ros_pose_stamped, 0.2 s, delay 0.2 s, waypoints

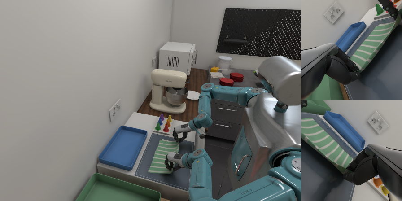R 451 -116 46, 18 2 -98, 98 8 18, 0, tips 15 28 124, 20 42 123, 4 43 124. L 451 89 46, 17 -5 -98, -94 28 -18, 0, tips 16 -28 124, 21 -42 123, 4 -43 123. Base. Camera 413 643 776, 23 -83 -51, -96 -29 2
right_pose: {position: {x: 0.4512, y: -0.1156, z: 0.0458}, orientation: {x: 0.673, y: 0.734, z: 0.069, w: 0.060}}
right_gripper: {position: 0.0001}
right_thumb: {thumb_x: 0.0145, thumb_y: 0.0275, thumb_z: 0.1239}
right_index: {index_x: 0.0197, index_y: 0.0422, index_z: 0.1226}
right_middle: {middle_x: 0.0042, middle_y: 0.0430, middle_z: 0.1237}
left_pose: {position: {x: 0.4512, y: 0.0887, z: 0.0459}, orientation: {x: -0.594, y: 0.800, z: -0.073, w: 0.054}}
left_gripper: {position: 0.0000}
left_thumb: {thumb_x: 0.0160, thumb_y: -0.0275, thumb_z: 0.1239}
left_index: {index_x: 0.0211, index_y: -0.0417, index_z: 0.1225}
left_middle: {middle_x: 0.0044, middle_y: -0.0427, middle_z: 0.1232}
base: {forward: 0.0000, left: 0.0000, turn_left: 0.000}

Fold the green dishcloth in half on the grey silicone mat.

right_pose: {position: {x: 0.4221, y: -0.1160, z: 0.0238}, orientation: {x: 0.674, y: 0.734, z: 0.066, w: 0.059}}
right_gripper: {position: 0.0000}
right_thumb: {thumb_x: 0.0161, thumb_y: 0.0368, thumb_z: 0.1218}
right_index: {index_x: 0.0194, index_y: 0.0370, index_z: 0.1201}
right_middle: {middle_x: 0.0044, middle_y: 0.0418, middle_z: 0.1231}
left_pose: {position: {x: 0.4220, y: 0.0884, z: 0.0239}, orientation: {x: -0.590, y: 0.802, z: -0.070, w: 0.050}}
left_thumb: {thumb_x: 0.0159, thumb_y: -0.0381, thumb_z: 0.1211}
left_index: {index_x: 0.0203, index_y: -0.0384, index_z: 0.1212}
left_middle: {middle_x: 0.0045, middle_y: -0.0412, middle_z: 0.1230}
